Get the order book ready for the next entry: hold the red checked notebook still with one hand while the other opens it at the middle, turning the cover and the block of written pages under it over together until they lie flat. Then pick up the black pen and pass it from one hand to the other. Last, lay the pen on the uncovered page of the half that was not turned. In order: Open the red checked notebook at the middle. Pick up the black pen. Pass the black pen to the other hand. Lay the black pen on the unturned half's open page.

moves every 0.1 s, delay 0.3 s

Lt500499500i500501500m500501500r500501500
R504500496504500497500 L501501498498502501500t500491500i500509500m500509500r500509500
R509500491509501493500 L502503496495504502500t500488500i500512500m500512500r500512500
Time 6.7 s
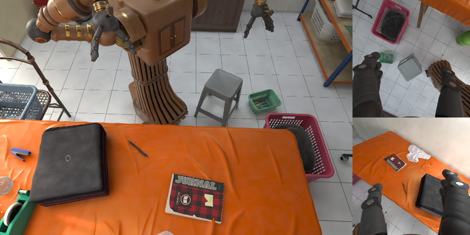C558 R444644408526558423419470450126t500425645i523574647m500574647r477574647e355655454 L612700514515595471406504465126t500576645i523426647m500426647r477426647e580630612

R515501485514501489500 L504506493492507503500t500489500i500511500m500511500r500511500
R519503480519502486500 L504509490489509503500t500492500i500511500m500511500r500511500
R521505476522504485500 L504511486488510503500t500493500i500511500m500511500r500511500
R521508472524506484500 L503512481487511504500t500494500i500511500m500511500r500511500
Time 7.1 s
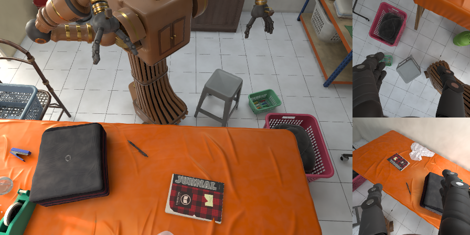C558 R446644405530563428417481448126t500425645i523574647m500574647r477574647e356654452 L612701513512593466405501469112t500566645i523436647m500436647r477436647e583635614

R519509472524507484500 L502512480486512503500t500494500i500504500m500504500r500504500e517565496
R513508478518505488500 L501509483489509502500t500493499i500504500m500504500r500504500e514576491
R508505487511504493500 L501507487493505501500t500492499e511568485
R506503492508503495500 L501506489495504501500t500494500i500506500m500506500r500506500e507549486
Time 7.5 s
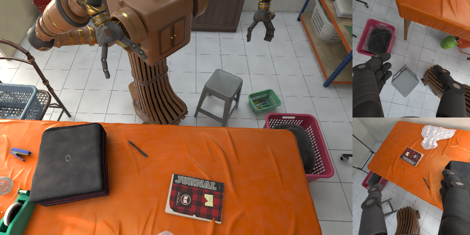C558 R457648393545576453413525457126t500425645i523574647m500574647r477574647e363654437 L614707504497584445401490489091t500558646i523449647m500449647r477449647e594671618

R505503493507502496500e504502493 L500505490495504501500t500499500i500501500m500501500r500501500e504533487
R505504490507502496500e502499498 L500505489495505501500t500495500i500503500m500503500r500503500
R505504490507503495500 L501505489494505501500t500482499i500509500m500509500r500509500
R506504490509504494500 L502506487494505501500t500496500i500501500m500501500r500501500
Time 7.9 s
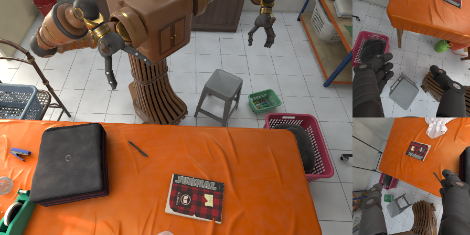C558 R460650389550578462414538464126t500425645i523574647m500574647r477574647e365656432 L614709499492578438401487497081t500551645i523453647m500453647r477453647e597691613

R510507485513505492500 L501511481492507501500t500503500i500496500m500496500r500496500
R513510479517505489500 L500514473490509502500
R515512475520506487500 L500516468489510502500
R517513473522507485500 L498517464489510502500
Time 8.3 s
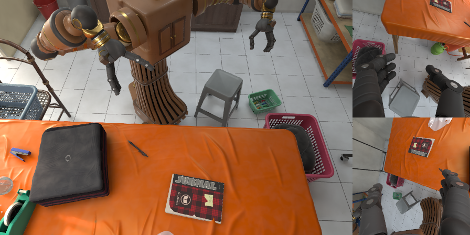C558 R462652384555578470417549475126t500425645i523574647m500574647r477574647e366657430 L614712493485572432401485507069t500543645i523457647m500457647r477457647e597704607

R517513472523508483500 L497517462489510501500
R517513471525508481500e516535478 L495517459489511500500
R517514469525508481500 L494516456489511500500
R516513469524508482500 L494515455490510499500
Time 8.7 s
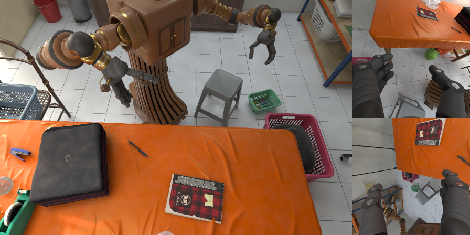C558 R469658373569571487429570502126t500425645i523574647m500574647r477574647e371663423 L613719478471559425404484524079t500549645i523452647m500452647r477452647e594727588

R516512472523507482500 L494515456491508498500
R516512473523506482500 L493514456492508498500
R515513473523506482500 L493513456493508497500
R515514472523506482500 L494513455493507497500
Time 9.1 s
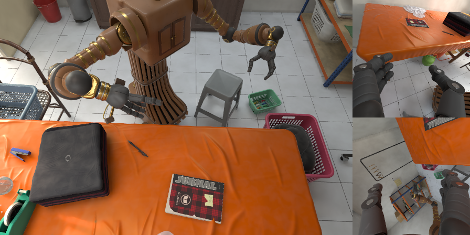C558 R477663360587550502454580538126t500425645i523574647m500574647r477574647e378679414 L610726459458547422410490542080t500549645i523452647m500452647r477452647e587742562

R515515472523506482500 L495512455493506497500
R516515472523506483500 L495512456494506497500
R516516473523506483500 L494512456495506497500
R516516473523506483500 L492513456495506497500
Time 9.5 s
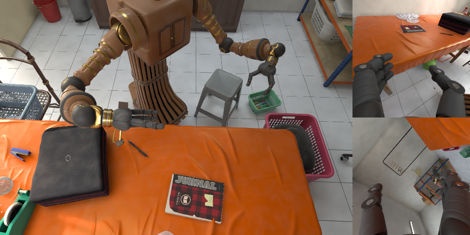C558 R484669347597522506480570569126t500425645i523574647m500574647r477574647e386694409 L607732438450539423416498554080t500549645i523452647m500452647r477452647e580745540

R516516472524507484500 L490513457496505497500
R516516472524508484500 L488511462497505497500
R516517472524508484500 L487509468497505497500
R515517473525508485500 L488507476498504497500
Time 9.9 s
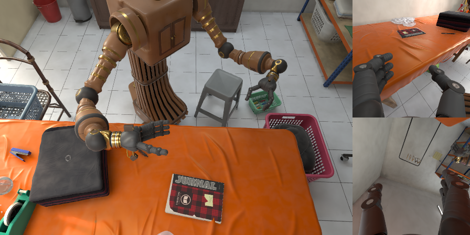C558 R491676335600494500503543590126t500425645i523574647m500574647r477574647e397709407 L603738418443535425422506562080t500549645i523452647m500452647r477452647e576740522

R515516473525508485500 L490505484499502497500
R514516473524509485500 L495502493
R513515474524509486500 L499500499500500500500
R511515475524509486500 L500499501
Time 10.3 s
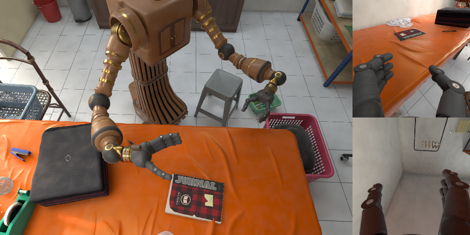C558 R499684320593471479521498598126t500425645i523574647m500574647r477574647e410723408 L596742405439534428427513567080t500549645i523452647m500452647r477452647e574732509

R510514475524509485500
R508514476524509484500
R506513477524510484500
R503512479524510484500
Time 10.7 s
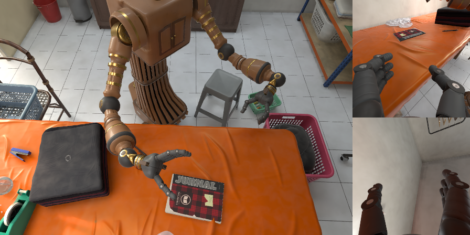C558 R503690309583463458528462588126t500425645i523574647m500574647r477574647e418729409 L596742404439534428427513567080t500549645i523452647m500452647r477452647e573732509

R501510481523511484500
R498509483522511483500
R496509484521511482500
R494509485521512481500
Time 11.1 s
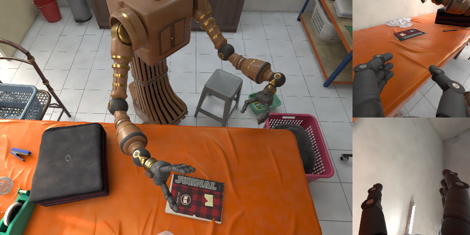C558 R505697297563465430524423560126t500425645i523574647m500574647r477574647e429735412 L596742404439534428427513567080t500549645i523452647m500452647r477452647e573732509

R492510486522511481500
R490513488524510480500
R489516488525510479500
R487517488525509479500
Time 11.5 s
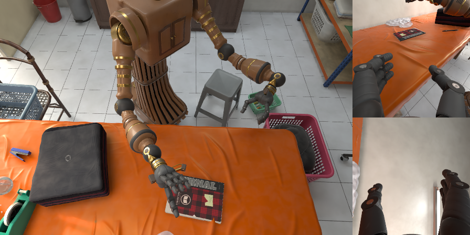C558 R501702289541476412505404528126t500425645i523574647m500574647r477574647e436737413 L596742404439534428427512567080t500549645i523452647m500452647r477452647e573732509

R487520489526507478500
R487522490526506478500
R487524490526506479500
R487527490526505479500
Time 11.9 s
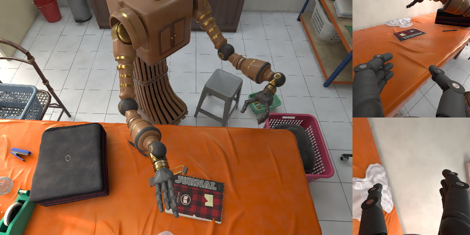C558 R496710285526498403478403496126t500425645i523574647m500574647r477574647e439735412 L596742404439534428427512567080t500549645i523452647m500452647r477452647e573732509

R488528489526505479500
R488527489525505480500
R488526489523506481500
R489525491521506483500
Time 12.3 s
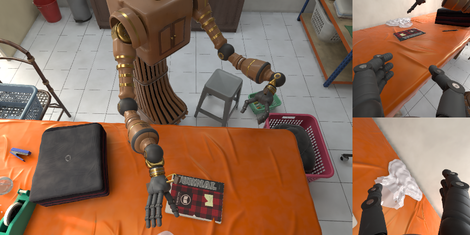C558 R491722280522528407445424464126t500425645i523574647m500574647r477574647e440731408 L596742404439534428427513567080t500549645i523452647m500452647r477452647e573732509

R491524495519507486500
R493525499517507488500
R495527502515507490500
R496528502511506493500
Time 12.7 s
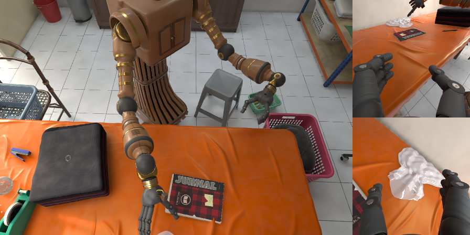C558 R486734276526551418424459450126t500425645i523574647m500574647r477574647e441722403 L596742404439534428427513567080t500549645i523452647m500452647r477452647e573732509

R498525502508505496500
R499515501504503498500
hold
hold
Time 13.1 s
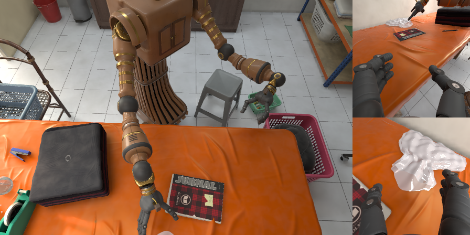C558 R484747277526563427415480452126t500425645i523574647m500574647r477574647e443718401 L596742404439534428427513567080t500549645i523452647m500452647r477452647e573732509

hold
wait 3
R499498501
hold
hold
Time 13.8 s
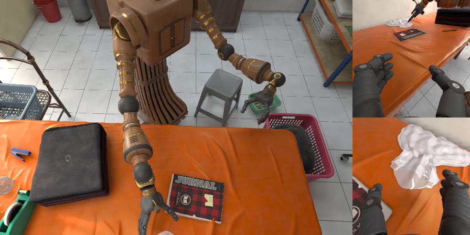C558 R484749277526564428414482453126t500425645i523574647m500574647r477574647e444718401 L596742404439534428427512567080t500549645i523452647m500452647r477452647e573732509

R500501500501501501500
R502505503501505503500
R503509506500509506500
R503511507499510508500
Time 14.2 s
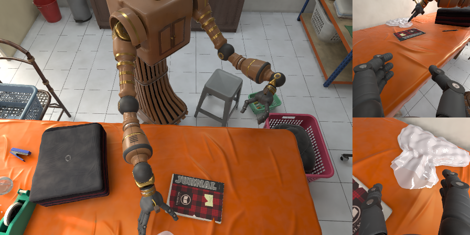C558 R484749277525565428413482453126t500425645i523574647m500574647r477574647e444717401 L596742404439534428427513567080t500549645i523452647m500452647r477452647e573732509

R504511506500511508500
R503511506500511507500
R503511506500510507500
R502513504500507505500
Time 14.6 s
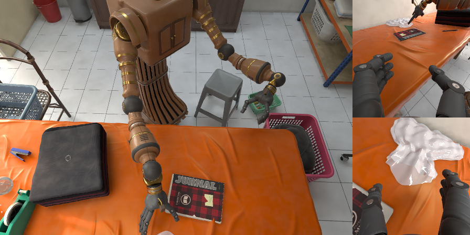C558 R484753279510566426410474464126t500425645i523574647m500574647r477574647e448720402 L596742404439534428427513567080t500549645i523452647m500452647r477452647e573732509

R501513501
R499511500
R500506501
R501502505
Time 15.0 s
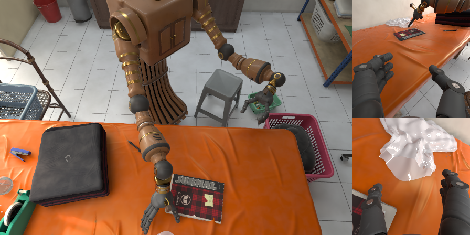C558 R485759281495567426409466476126t500425645i523574647m500574647r477574647e456720404 L596742404439534428427512567080t500549645i523452647m500452647r477452647e573732509

R501500511
R501500519500498500500
R500500527500497500500
R500500532500496500500
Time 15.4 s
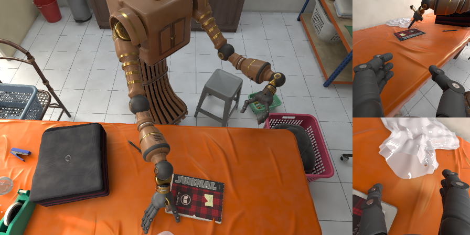C558 R486761282495567426409466476126t500425645i523574647m500574647r477574647e456721404 L596742404439534428427513567080t500549645i523452647m500452647r477452647e573732509

R500500534500495500500
R502500534500495500500
R504500534500495500500
R506500534500495500500t500499499
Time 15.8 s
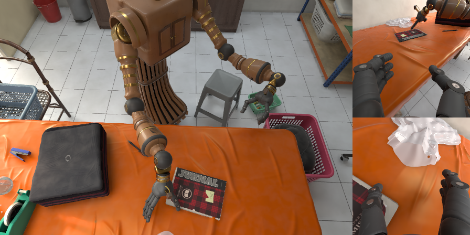C558 R486761294499566425410467471126t500425645i523574647m500574647r477574647e448734411 L596742404439534428427512567080t500549645i523452647m500452647r477452647e573732509

R507500533501495501500
R509500532501496501500t500498499
R511500532500496500500
R513500532500495500500
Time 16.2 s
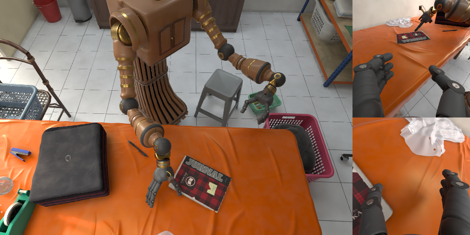C558 R488761310505566425412467465126t500426645i523574647m500574647r477574647e438744420 L596742404439534428427512567080t500549645i523452647m500452647r477452647e573732509

R514500531500495500500
R515500529500495500500t500498500
R517500529501495500500
R518500528501496500500
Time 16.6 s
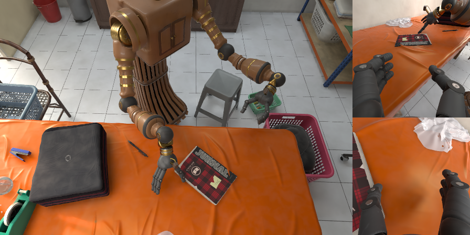C558 R494761324510566426415466459126t500425645i523574647m500574647r477574647e435750427 L596742404439534428427512567080t500549645i523452647m500452647r477452647e573732509

R520500527500496500500
R521500526500495501500
R522500526500495501500
R524501525500496500500t500499499
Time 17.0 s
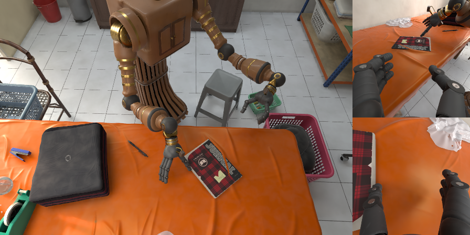C558 R502761336515567427418467453126t500424645i523574647m500574647r477574647e437755434 L596742404439534428427512567080t500549645i523452647m500452647r477452647e573732509

R525501523500496500500
R526501522500495500500
R526501521500495500500t500498498
R527501520500496500500t500497498
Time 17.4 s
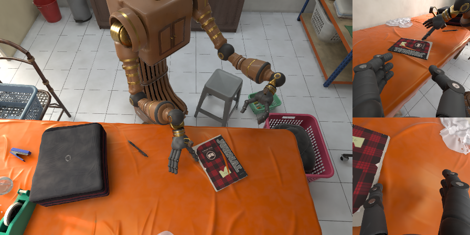C558 R512761348520566428422467448126t500425646i523574647m500574647r477574647e445760443 L596742404439534428427513567080t500549645i523452647m500452647r477452647e573732509

R528500518500496500500
R525500514500496501500t500496498
R519500510500497501500
R513501507500498500500t500497499
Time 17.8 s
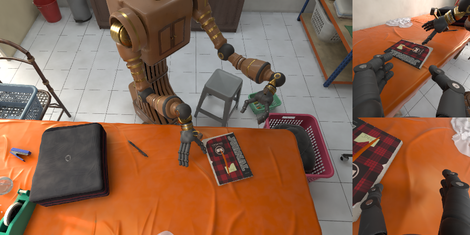C558 R524761357525567430425467442126t500426645i523574647m500574647r477574647e456762452 L596742404439534428427513567080t500549645i523452647m500452647r477452647e573732509

R508501505
R505500503
hold
R498501499
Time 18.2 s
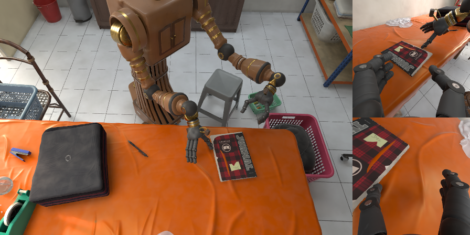C558 R532761361527567431428467440126t500424644i523574647m500574647r477574647e464761457 L596742404439534428427513567080t500549645i523452647m500452647r477452647e573732509

R494502498t500499500
R494502498
Rt500501501
Rt500502501
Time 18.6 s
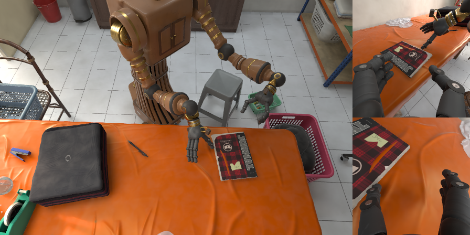C558 R532761361528567431428467439126t500422644i523574647m500574647r477574647e465761458 L596742404439534428427513567080t500549645i523452647m500452647r477452647e573732509

Rt500503502
R499501500t500504502 Lt500498500i500502500m500502500r500502500
R497493499500499501500 L499503496t500495500
R495483498499498502500t500504501 L497507491500499500500t500498500i500501500m500501500r500501500
R500473497498492507500t500502500 L494512487500497500500t500494500i500503500m500503500r500503500
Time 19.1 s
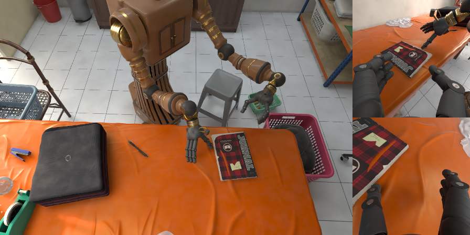C558 R531761361528567431427467439126t500421644i523574647m500574647r477574647e464761457 L596742404439534428427513567079t500549645i523452647m500452647r477452647e573732509

R508469498498485512500t500500499 L492516483499496500500t500486499i500507500m500507500r500507500
R513475501497480513500 L491519482500496500500t500501500i500501500m500501500r500501500
R515484503495478512500 L491520482500496500500
R514494505495477512500t500499500 L491521485500497499500
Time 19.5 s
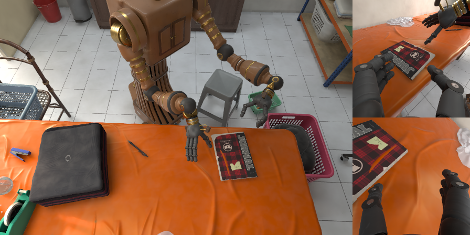C558 R531753360529568432436461434126t500426645i523574647m500574647r477574647e464760454 L594746400441534426425513565072t500544645i523454647m500454647r477454647e572731507

R514501507496477512500 L491522488500498499500
R509511506497484509500 L495519493500498499500
R504519503499493504500 L499516497
R501519501500498501500 L500513500
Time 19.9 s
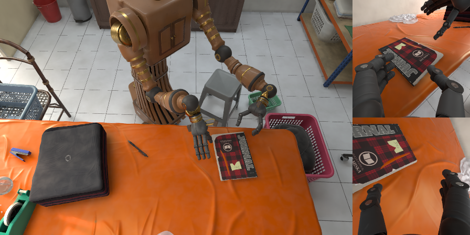C558 R538748362537570439470447421126t500424645i523574647m500574647r477574647e469756449 L590756392445534424423513562073t500545645i523455647m500455647r477455647e569731504

R500513500 L500509500
R500508500 L500507500
R500506500 L500506500
R502503501 L498504501
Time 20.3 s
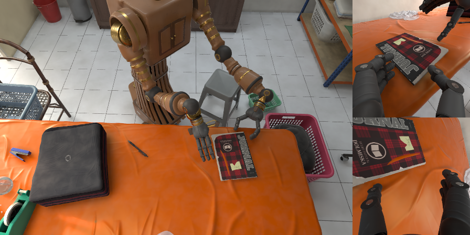C558 R540755363539572442483444419126t500424645i523574647m500574647r477574647e467758450 L589763391446534423422513561074t500546645i523455647m500455647r477455647e568729502

R506501501 L497501500
R509501501500501500500 L496500500
R509501502 L496500500
R509501502 L496500499
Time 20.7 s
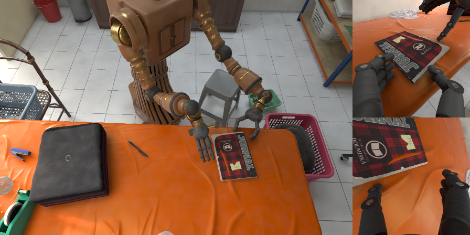C558 R541757363539572442482444419126t500425645i523574647m500574647r477574647e467758451 L589765391446534423422514561074t500546645i523455647m500455647r477454647e568729502

R509501501499501500500 L496500499r500501500
R507501500t500499500
L499500500r500502500
R502501500500501499500t500498499 Lr500504500
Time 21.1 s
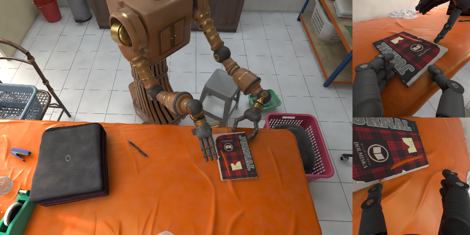C558 R545757364539572442482445419126t500425645i523574647m500574647r477574647e471757452 L587765391446534423422514561074t500546645i523455647m500455647r477454647e567731503

hold
Lr500505500
Lr500506500
R501498501
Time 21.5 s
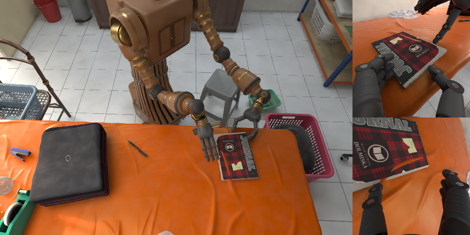C558 R545757364539572442482445419126t500425645i523574647m500574647r477574647e472756452 L587765391446534423422514561074t500546645i523455647m500455647r477452647e566732503

R501495501 Lr500507500
R502491500t500498499
R502489501 Lr500507500
R503486501
R504482501 Lr500508500
R505480501t500499500
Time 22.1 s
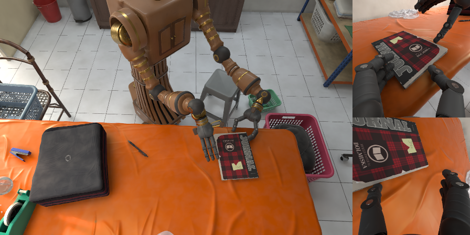C558 R546755363538572442482444419126t500424645i523574647m500574647r477574647e473756452 L587765391447534423422514560074t500546645i523455647m500455647r477453646e566732503

R506480501 Lr500509500
R507479501
R508480501
R508483501 L496501499500497501500r500510501
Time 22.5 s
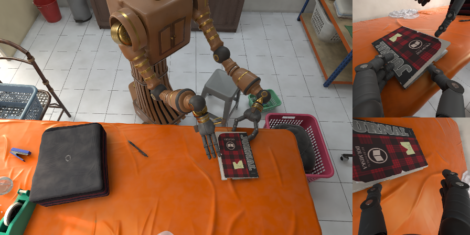C558 R546749364538572442482444419126t500424645i523574647m500574647r477574647e476754450 L587765391447535423421514560074t500546645i523455647m500455647r477453646e566732503

R508487501 L495501497500493501500
R506491501 L494500496500490501500
L493500495500487501500r500511500
L492501494500486501500r500512500
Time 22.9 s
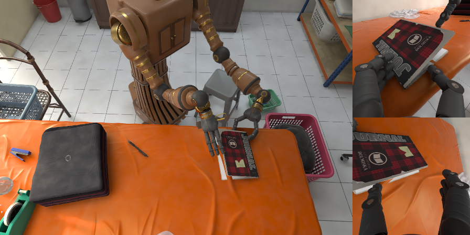C558 R549740364538572442482444419126t500424645i523574647m500574647r477574647e481750448 L587765391449534421420514558074t500546645i523455647m500455647r477453646e565733504

L493500494500486501500
L494500494500488501500
Rt500499499 L495501495500491501500r500513500
L495502497499495498500r500514500
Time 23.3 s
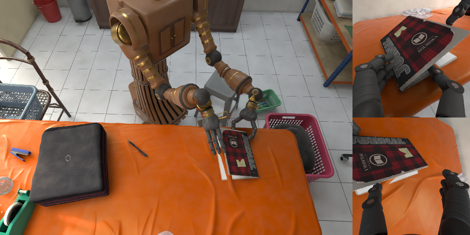C558 R550738364538572442482444419126t500424645i523574647m500574647r477574647e482749448 L586765389465535413410514542074t500546645i523455647m500455647r477452647e555744508

L496503499498499495500r500514500
L496502499499501496500r500515499
L497502499t500501500r500510500
L497503499500501500500t500497500i500502500m500502500r500504500
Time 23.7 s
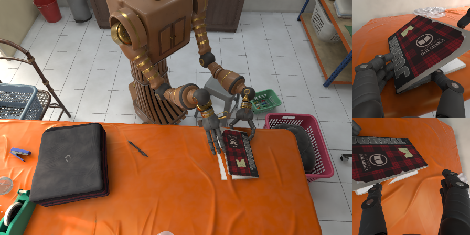C558 R550738364538572442482444419126t500424645i523574647m500574647r477574647e482749448 L585765387479535409405516528074t500546645i523455647m500455647r477452647e547748509

Lt500493500i500504500m500504500
R502501500 Lt500492499i500505500m500505500r500505500
R499504499 L499502499t500495500i500502500m500502500r500505501
R496508499 Li500502500m500502500r500507501
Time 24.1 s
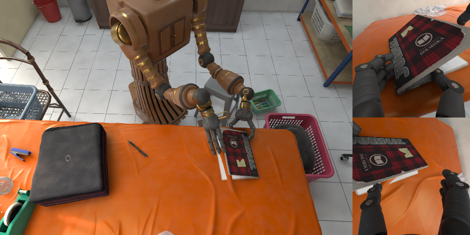C558 R550738364539572442482444419126t500425645i523574647m500574647r477574647e482749448 L585765387479534408406520528072t500545645i523456647m500456647r477452647e546749510

R491512499501503498500 L501501499t500501500i500500499m500500499r500506500
R486515500502506498500t500499500 L502501500t500502500r500505500
R485515500504510497500 Lt500503500i500499500m500499500
R486514501506513496500t500501501 L501501500r500502500
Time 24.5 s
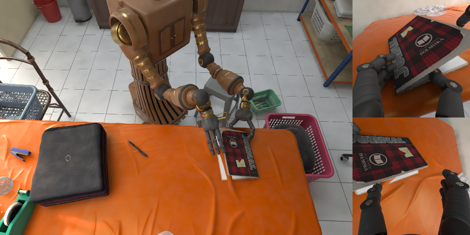C558 R549740364539572442482444419126t500424645i523574647m500574647r477574647e481750448 L585766387479534408406520528064t500540645i523459647m500459647r477451647e546749510

R487512502506514495500 Li500499500m500499500
R488511502506514495500 Lt500502500i500499500m500499500
R489509502507514496500 Lt500502500
R490509502507514496500
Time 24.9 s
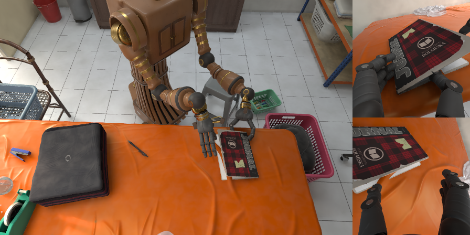C558 R543746364534574442468451419126t500423645i523574647m500574647r477574647e476753450 L586765387479534408406520529066t500542645i523458646m500458646r477453646e547748510

R491509502506514496500
R491509503506514496500
R492510503507514495500
R493510502507514495500 Lt500503500
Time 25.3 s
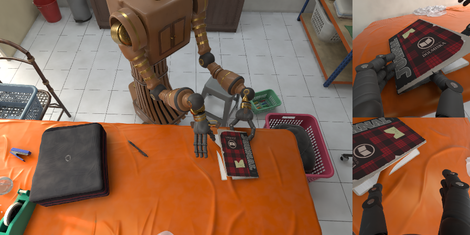C558 R537752365526578443445463425126t500424645i523574647m500574647r477574647e474755451 L586765387479534408406519529067t500542645i523458646m500458646r477453646e547748510

R497510502506513496500
R502511503506511497500
R508512503504507498500
R511513501
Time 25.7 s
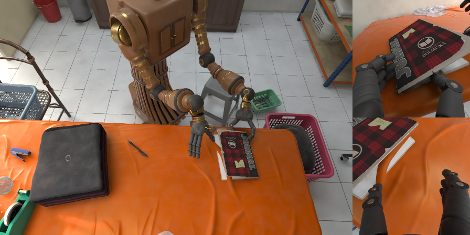C558 R534756366521581445429474434126t500424645i523574647m500574647r477574647e474755451 L586765387479534408406519529067t500542645i523458646m500458646r477453646e547748510

R508512501
R503510501 L500501501
R500506500 L500496500501499504500
L499489499502497509500
